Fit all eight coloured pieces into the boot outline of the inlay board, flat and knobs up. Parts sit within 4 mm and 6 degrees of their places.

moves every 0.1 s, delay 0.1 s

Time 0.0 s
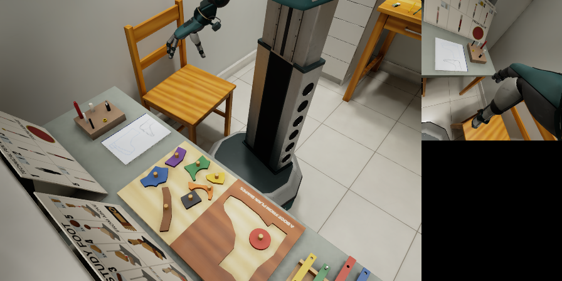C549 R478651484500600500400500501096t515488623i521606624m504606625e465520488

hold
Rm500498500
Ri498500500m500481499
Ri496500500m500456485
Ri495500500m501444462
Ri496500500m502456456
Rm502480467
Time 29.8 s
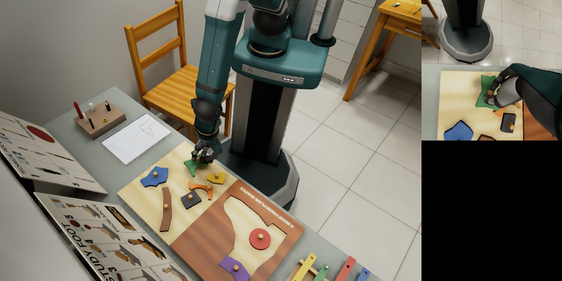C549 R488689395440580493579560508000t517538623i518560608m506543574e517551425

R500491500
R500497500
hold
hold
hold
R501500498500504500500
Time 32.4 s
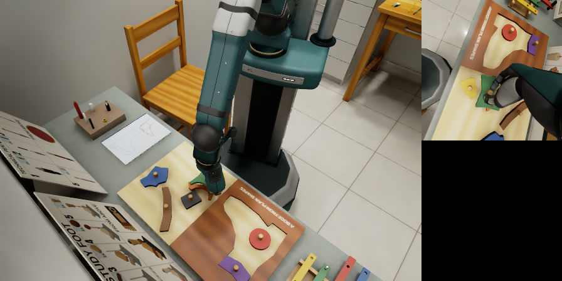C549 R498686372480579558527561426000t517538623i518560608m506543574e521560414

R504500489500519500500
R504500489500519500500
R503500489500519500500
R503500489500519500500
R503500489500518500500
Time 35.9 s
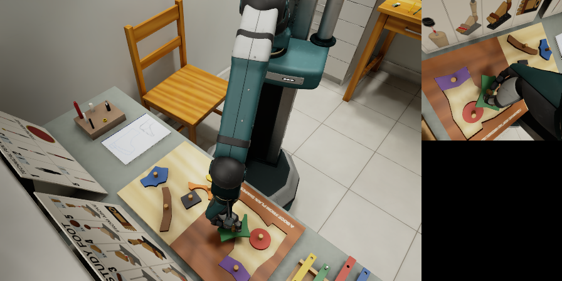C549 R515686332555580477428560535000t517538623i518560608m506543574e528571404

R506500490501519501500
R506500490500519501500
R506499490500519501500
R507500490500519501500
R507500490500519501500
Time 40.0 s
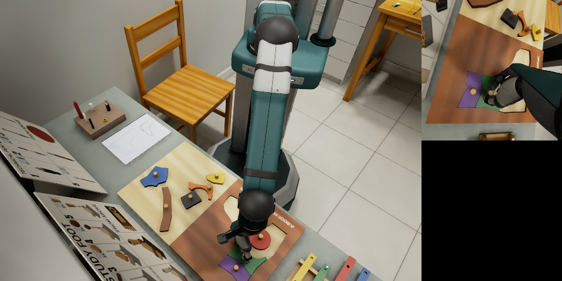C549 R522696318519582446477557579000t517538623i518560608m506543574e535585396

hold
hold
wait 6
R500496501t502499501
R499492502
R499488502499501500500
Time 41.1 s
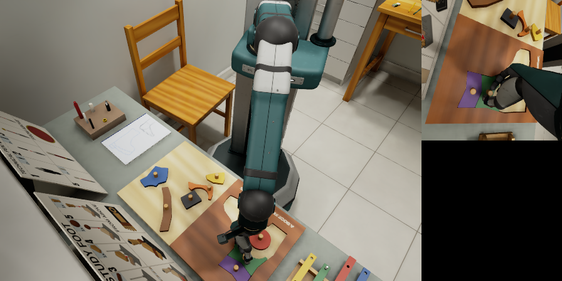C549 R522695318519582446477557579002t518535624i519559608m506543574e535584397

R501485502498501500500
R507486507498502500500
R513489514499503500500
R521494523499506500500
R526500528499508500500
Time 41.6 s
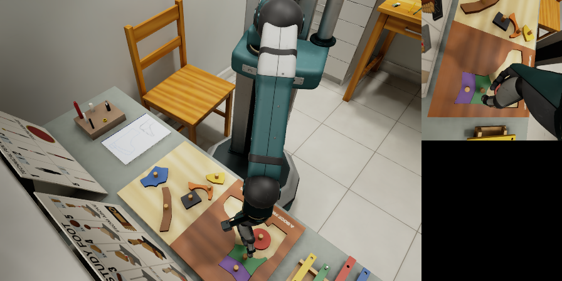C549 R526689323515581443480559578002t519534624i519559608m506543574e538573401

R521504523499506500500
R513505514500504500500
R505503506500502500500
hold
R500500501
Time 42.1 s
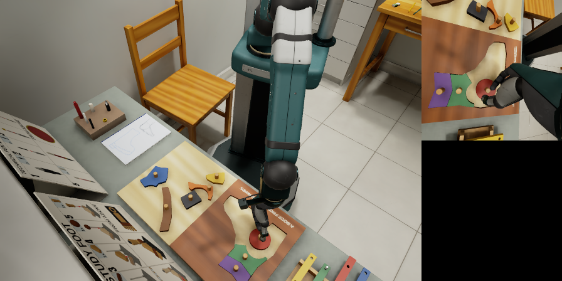C549 R534690331510580440486560578002t519534624i519559608m506543574e542568403

hold
hold
Rt497485501
Rt496496500
Rt497498500
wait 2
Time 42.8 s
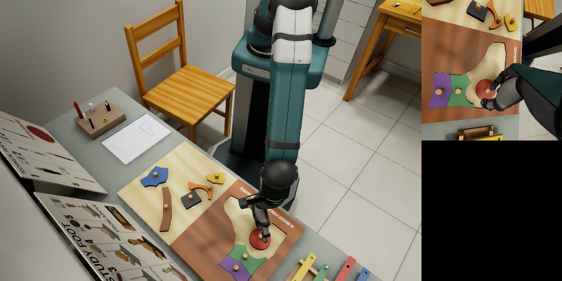C549 R534690331510580441486560579007t515529624i519559608m506543574e542568403

hold
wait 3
R500505500t500499500
R500509500
R500511500
R500510500t500499500
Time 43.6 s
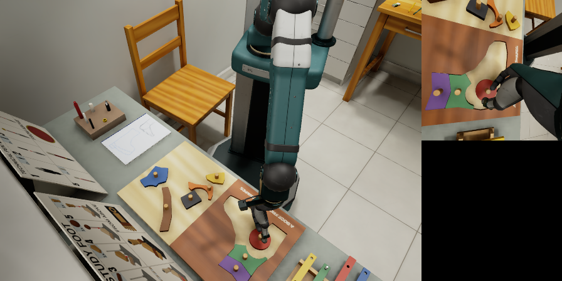C549 R534693331510580441486560579007t515530624i519559608m506543574e541570402

R500508500
R500505500
R500502500
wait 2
Rt500497500
Rt501506499
hold
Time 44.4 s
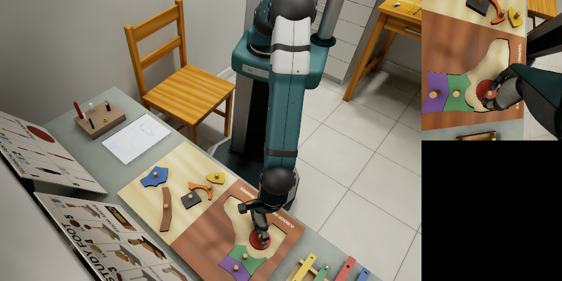C549 R534696331510580441486560579008t515528624i519559608m506543574e541572401

Rt501506499
Rt501506499
Rt501506499
Rt501506499
Rt502506499
Rt502506499
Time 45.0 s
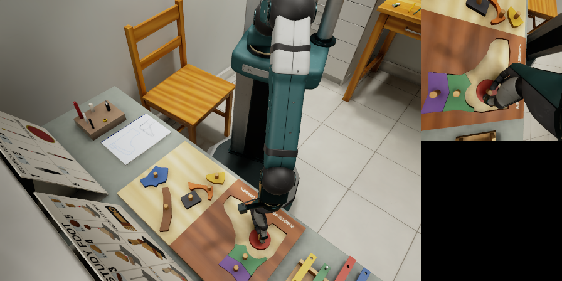C549 R534696331510580441486560579000t517538623i518560608m506543574e541572401

Rt501506499
hold
Rt500504499
hold
R500497500
R500493500
R499486500
R499481500
R500480500
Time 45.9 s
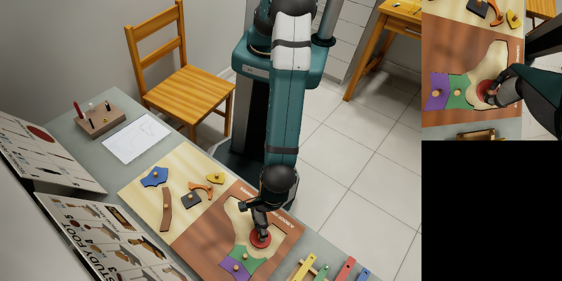C549 R533691331510580441486560579000t517539624i518560608m506543574e541568403

R500483500
R500491500
hold
R500500500
hold
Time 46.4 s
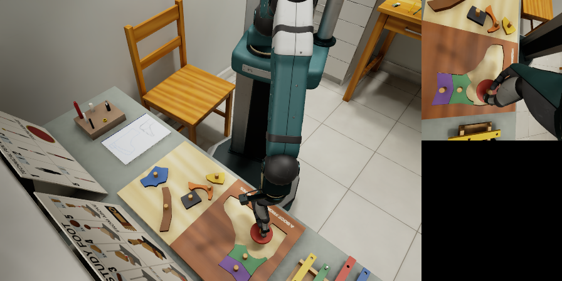C549 R534686331510580441486560579000t517539624i518560608m506543574e542566405

hold
R498502493501500500500
R496504486501501500500
R495506486501501500500
R496506489501501500500
R498508494
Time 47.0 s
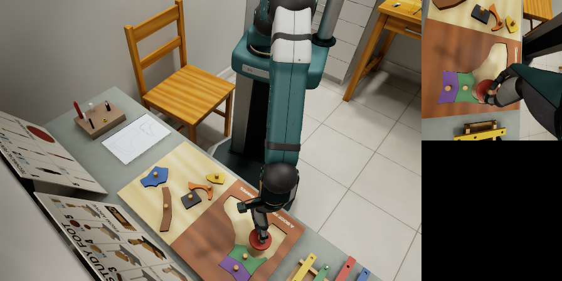C549 R532687327510581442487559580000t517539624i518560608m506543574e541570402

R499510499
R500509500
R500507500
R500504500
hold
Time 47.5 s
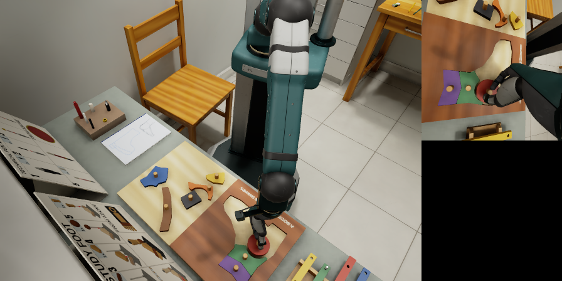C549 R532692326510581442487559580000t517539624i518560608m506543574e541574400

hold
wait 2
R500501500
R500502500
R500503500
R500505500
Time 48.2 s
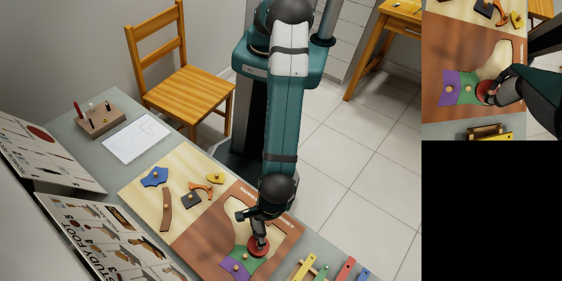C549 R532693326510581442487559580000t517539624i518560608m506543574e541575399

R500506500
R500505500
R500503500
R499502500
R499502500
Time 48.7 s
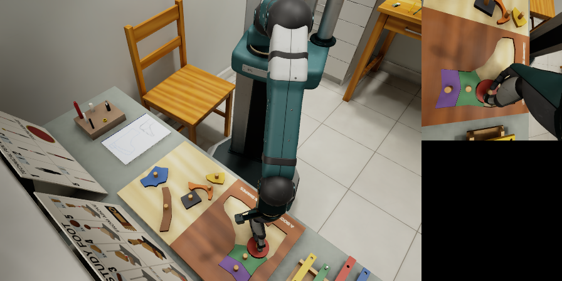C549 R531696325510581442487559580000t517539624i518560608m506543574e540577399

R500502501
hold
hold
hold
Rt500497500
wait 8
R500496500t501500501
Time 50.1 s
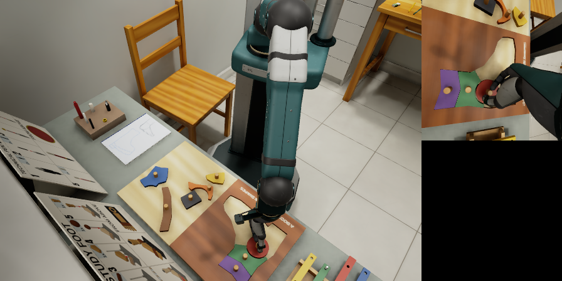C549 R532696326510581442487559580001t517535624i519559608m506543574e540577399

R499493501
R499488501
R499485502499500500500
R493484506499502500500
R484486512500504500500
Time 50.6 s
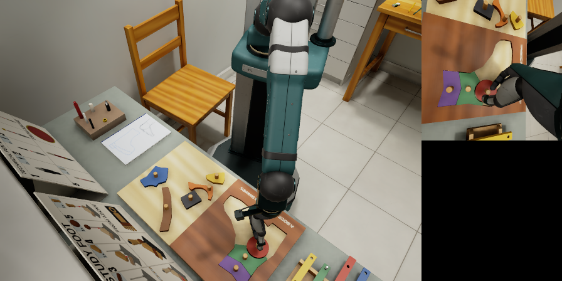C549 R531690327509580441488560579001t518535625i519559608m506543574e540571401

R473488519500507500500
R464491526500509500500
R461495529500510500500
R461498529500510500500
R461500529501510500500
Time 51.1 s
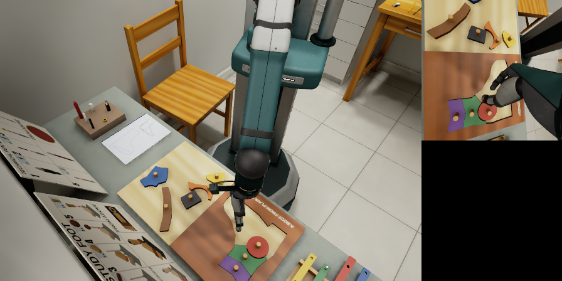C549 R514685339500580440500560580001t518535625i519559608m506543574e531562409

R461500530501510500500
R461500530500510500500
R461500528500511500500
R461500528500511500500
R461500528500510500500
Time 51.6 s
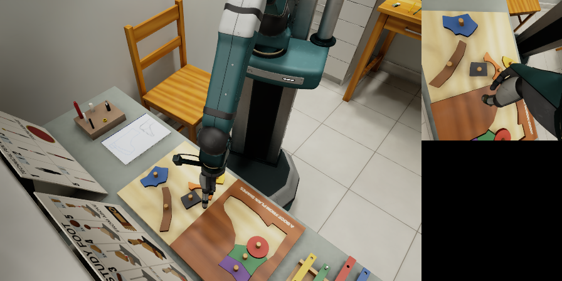C549 R492686356488580441516560579001t518535625i519559608m506543574e519558416

R461500529500510500500
R460500529500510500500
R460502529500510500500
R461504529500511500500
R461506529500511500500
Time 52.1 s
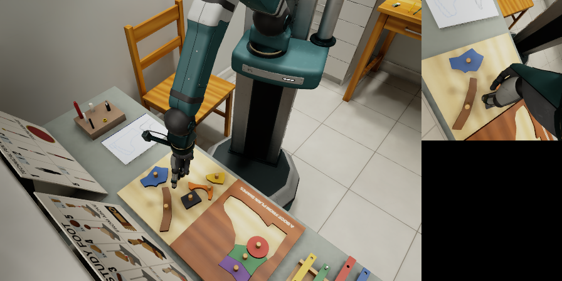C549 R470686373478580444530560574001t518535625i519559608m506543574e508558424

R463507527500510500500
R472508520500507500500
R484508512500504500500
R493505505500502500500
R498501501
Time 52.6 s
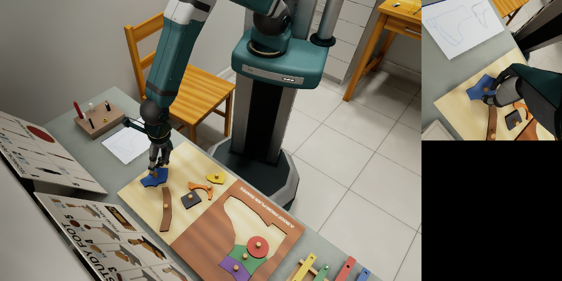C549 R455690384471580448540560570001t518535625i519559608m506543574e500561427

hold
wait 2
Rt498489500
Rt497495500
hold
hold
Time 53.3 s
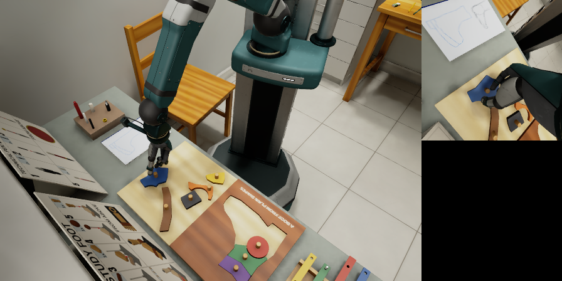C549 R455690384470580448540560569007t516529625i519559608m506543574e500561428

hold
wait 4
R500504500t500498500
R500509500
R500511500
R500511500
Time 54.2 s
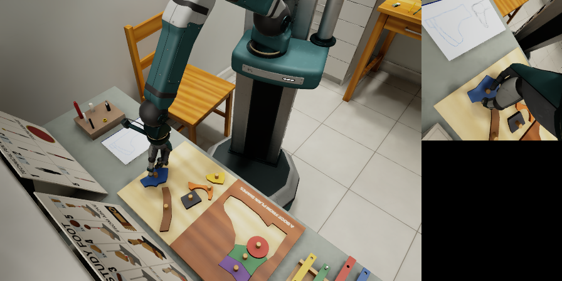C549 R455693384470580448540560569008t515529625i519559608m506543574e499563426

R500509500
R501506500
hold
R500501500
hold
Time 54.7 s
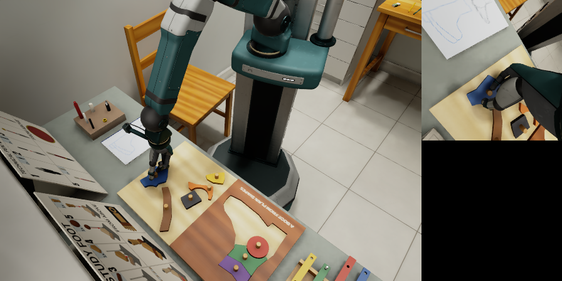C549 R455696384470580448540560569008t515528625i519559608m506543574e498565425

hold
Rt501497500
Rt500498500
Rt500506499
Rt500506499
Rt500506499
Rt501506499
Rt501506499
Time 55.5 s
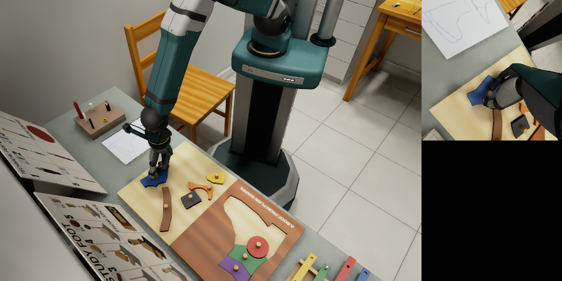C549 R455696384470580448540560569003t515533624i519559608m506543574e498565425

Rt501506499
Rt501506499
Rt502506499
Rt501506499
Rt501505499
R500499500
R500497500
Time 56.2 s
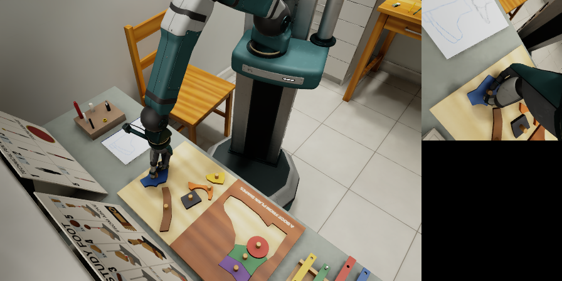C549 R455696384470580448540560569000t516538623i518560608m506543574e498565426

R500493500t500504499
R500486500
R500480501
R500480501
R500484500
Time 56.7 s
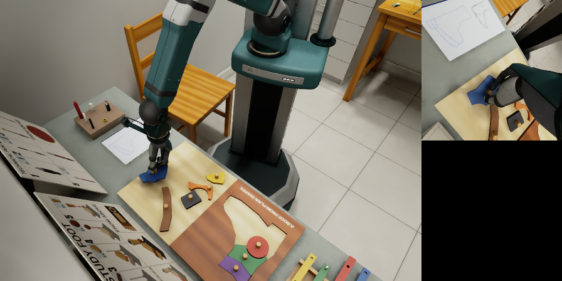C549 R455688384470580448540560569000t516539623i518561608m506543574e501559428

R500491499500501500500
hold
hold
hold
hold
R509500495500497500500
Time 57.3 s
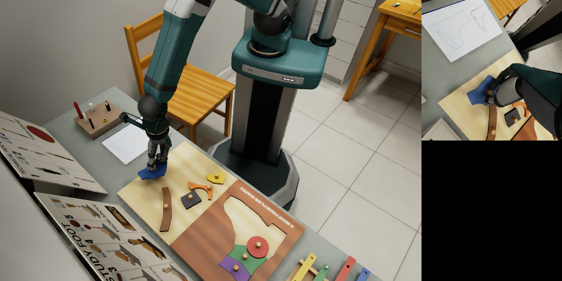C549 R455686384470580448540560569000t516539623i518561608m506543574e502558429

R519500488500493500500
R531500481500489500500
R541500475500486500500
R545499472500485500500
R546499472500485500500
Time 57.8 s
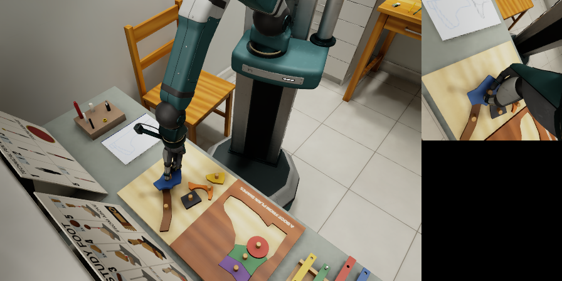C549 R473686372481580443525560576000t516539623i518561608m506543574e510557423

R545500472500484500500
R545500471500484500500
R545500471500485500500
R545500472501485500500
R545500472501484500500
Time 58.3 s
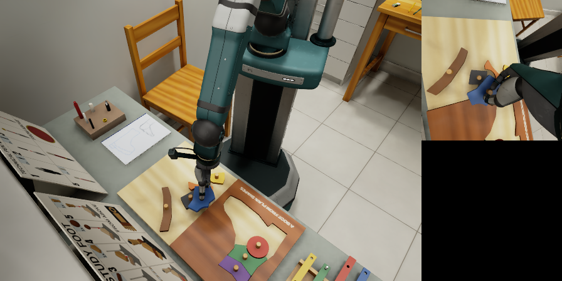C549 R498686356499580440502560580000t516539623i518561608m506543574e523558415

R544501471500484500500
R544503471500485500500
R543504473500485500500
R532504481500489500500
R518505489500494500500
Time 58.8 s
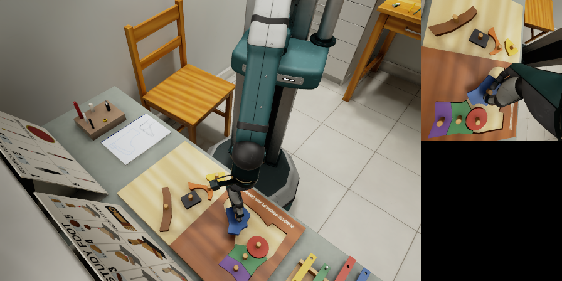C549 R521688341515581443481559579000t516539623i518561608m506543574e534563408

R507508495499497500500
R501510498
R500509500
R500507500
hold
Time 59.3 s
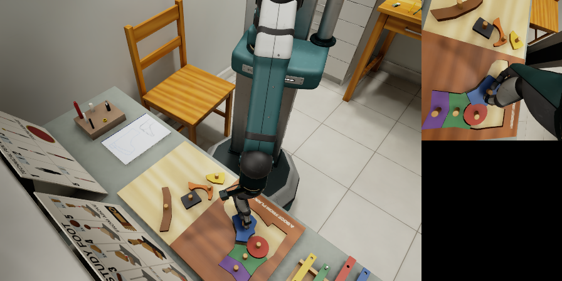C549 R523692340516580443479560578000t516539623i518561608m506543574e535566405

hold
hold
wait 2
R500501501
R500502501
R499503500
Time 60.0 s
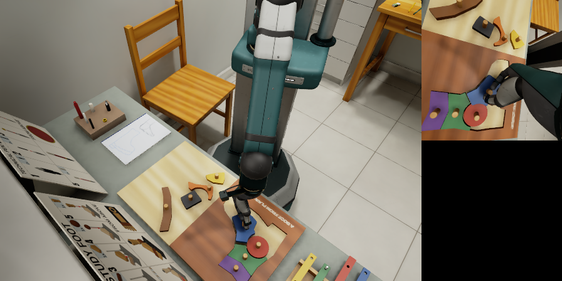C549 R523693340516580443479560577000t516539623i518561608m506543574e535566405

R499503500
R500503500
R500503500
R500503500
R500503500
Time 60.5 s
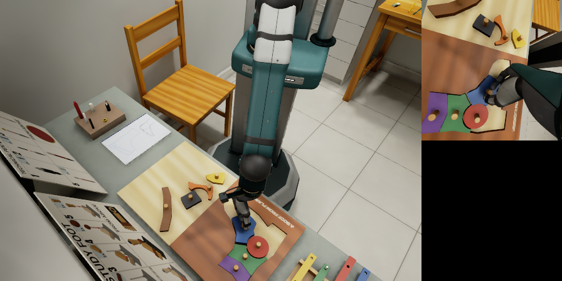C549 R523694340516580443479560577000t516539623i518561608m506543574e535567404

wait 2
R500500501
hold
R500500500
R499500499
R499501499
R499501499
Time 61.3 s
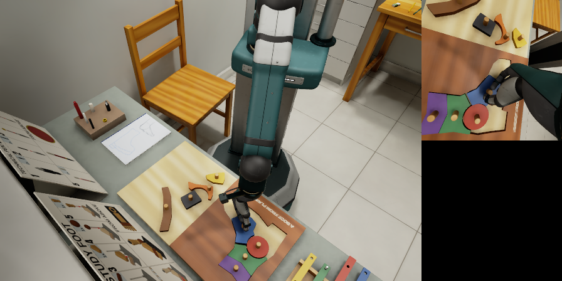C549 R523695339516580443479560577000t516539623i518561608m506543574e535568404

R500501499
R500502500
hold
R500501501
hold
hold
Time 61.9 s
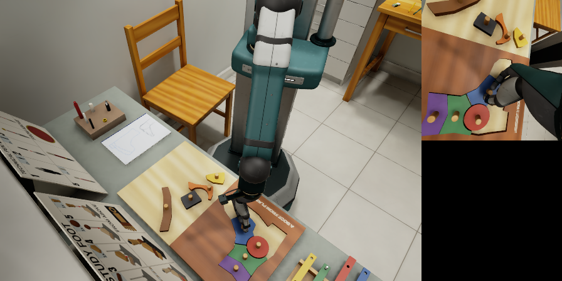C549 R523696339516580443479560577000t516537624i518560608m506543574e535569404

Rt500497500
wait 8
R500497500t501499501
R500493501
R500488501
R499484502t501500500
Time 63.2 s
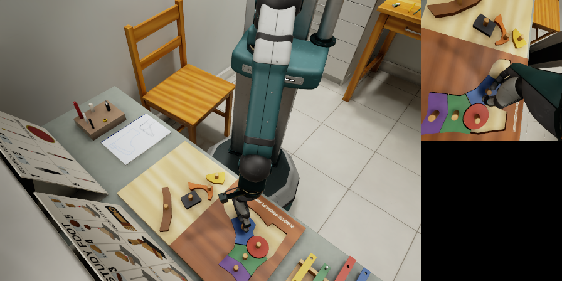C549 R523693340516580443479560577002t517535625i519559608m506543574e535567405

R496484508500497500500
R492486516500492500500
R486488527500487500500
R482491536500483500500
R481495540500481500500
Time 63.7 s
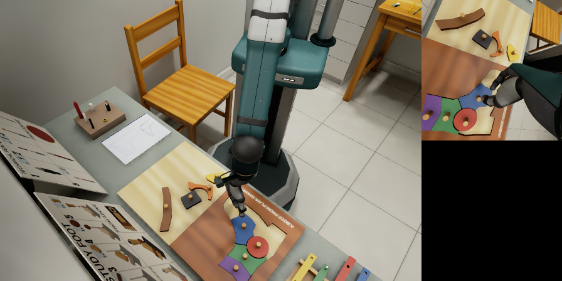C549 R519686349524580445468560573002t518535624i519559608m506543574e533559411

R481498540500481500500
R481501539500481500500
R481504540500481500500
R481506540500481500500
R482508537501482500500
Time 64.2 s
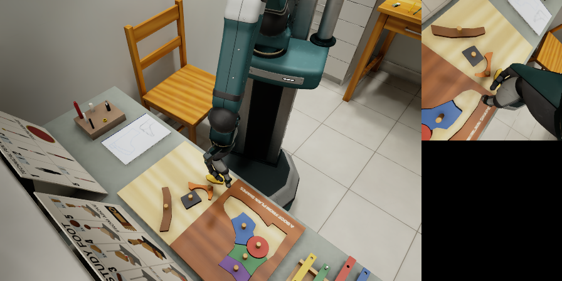C549 R508687374544580459442560554002t518535624i519559608m506543574e523551422

R487508527501487500500
R493508516500492500500
R497505507
hold
hold
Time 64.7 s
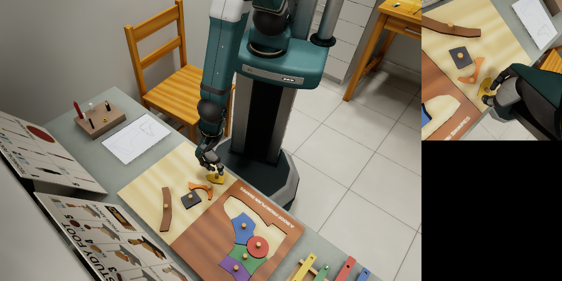C549 R505690383549580465435560546002t518535624i519559608m506543574e519551424

hold
hold
R500504500
R500509501
R500511500
R500511500
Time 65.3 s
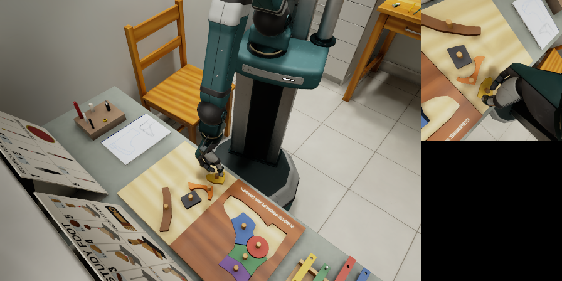C549 R505693383549580465435560546002t518535624i519559608m506543574e518553422

R500509500
R500506500
hold
hold
hold
Rt500497500
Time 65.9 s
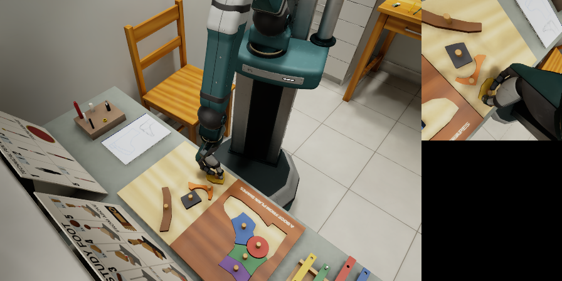C549 R505696383549580465435560546002t518534624i519559608m506543574e517555420

Rt499502500
Rt500506499
Rt500506499
Rt500506499
Rt502506499
hold
Rt501505499
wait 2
R500497500
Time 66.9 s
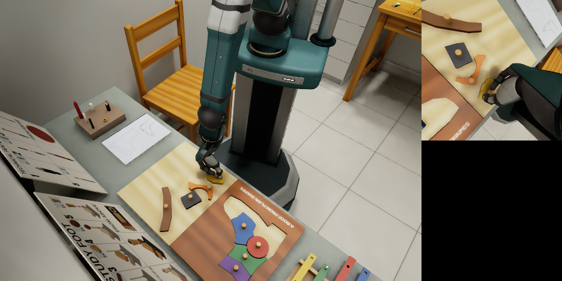C549 R505696383549580465435560546000t518539624i518560608m506543574e517555421

R500493500
R499486500
R499480500
R500480500
R501484500
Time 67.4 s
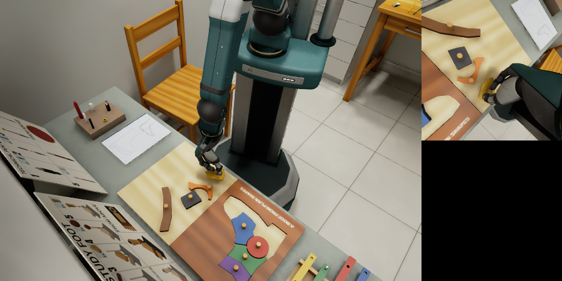C549 R505688383549580465435560546000t518539624i518561608m506543574e519550425

R501491500
hold
hold
hold
hold
R501500497500503500500
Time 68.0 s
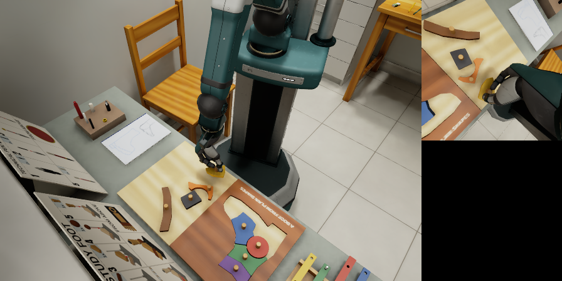C549 R505686383549580465435560546000t518539624i518561608m506543574e520548427

R503500492500507500500
R506500487501511500500
R508500484501515500500
R509500482500517500500
R509500482500517500500
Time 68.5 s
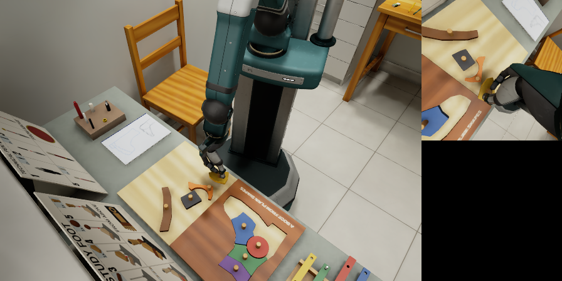C549 R507686376542580457445560558000t518539624i518561608m506543574e522549424

R509499482500517500500
R509500482501516500500
R509500482501516500500
R509500481500517500500
R509500482500517500500
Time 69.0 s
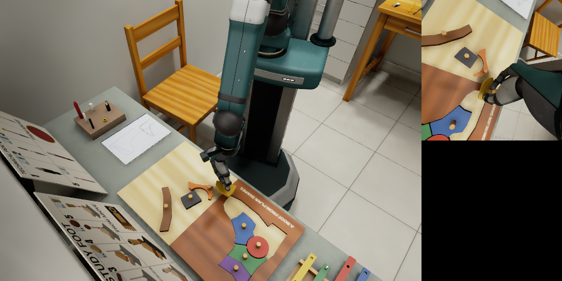C549 R512686365524581446469559574000t518539624i518561608m506543574e528552418

R509501482500517500500
R509502481500517500500
R508504482501515500500
R506504487500511500500
R504505492500507500500
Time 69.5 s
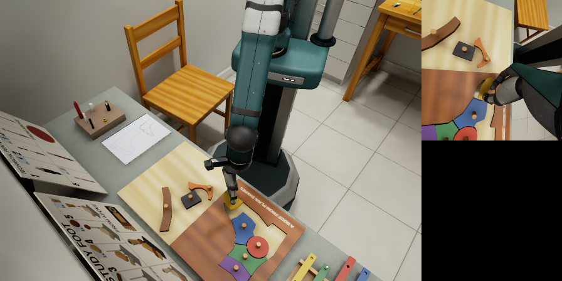C549 R516687355507581442491558581000t518539624i518561608m506543574e532557413

R501507497
R500510500
R500509500
R500507500
R500504500
